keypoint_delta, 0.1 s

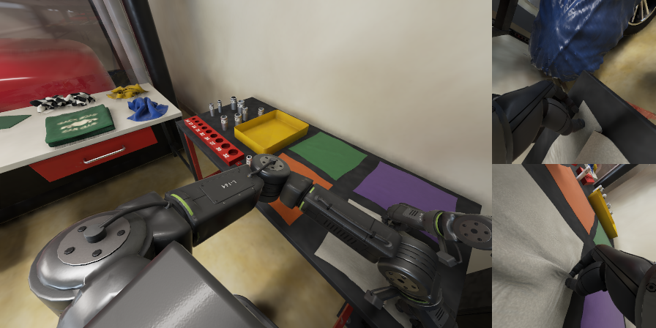R 451 498 242, 21 97 15, -58 -1 81, 0, tips 13 33 103, 14 46 104, 6 38 53, -9 36 47, -18 35 43. L 361 497 29, 20 97 16, -58 -1 81, 6, tips 12 -25 105, 13 -50 105, 5 -36 62, -8 -34 55, -18 -33 50. Base. Head 36 44. Camera 510, 0 69 72, 100 0 0

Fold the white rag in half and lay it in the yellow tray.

R500501500t501510496i502491496m500500501r500499500l500500500 L505502494503499497498499504t501498500i499496501m500500501r500500500l500500500 B500500500
